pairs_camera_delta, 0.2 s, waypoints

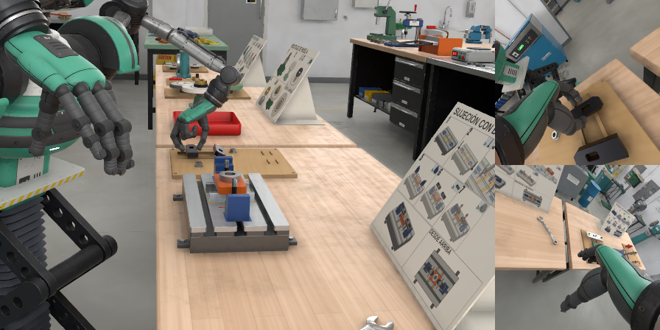R -190 -14 679, -4 96 28, 93 14 -34, 96, tips 15 -12 123, 21 106 124, 4 106 125, -13 107 122, -28 104 102. L -154 -52 1656, -2 96 27, 99 -2 16, 31, tips 15 -26 123, 23 -73 125, 6 -73 124, -10 -41 65, -21 -40 58. Base. Camera 437, 4 -96 -27

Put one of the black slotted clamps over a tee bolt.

R: position x=+0 y=+0 z=+0 rotation rx=-0.5 ry=+0.2 rz=+0.1 | L: position x=+0 y=+4 z=+1 rotation rx=+0.5 ry=+0.1 rz=-0.1 grip=+12 thumb thumb_x=+0 thumb_y=+9 thumb_z=+1 index index_x=+0 index_y=-3 index_z=+1 middle middle_x=+0 middle_y=-3 middle_z=+1 ring ring_x=+0 ring_y=+1 ring_z=+1 little little_x=+0 little_y=+0 little_z=+0 | base forward=+0 left=+0 turn_left=+0.0
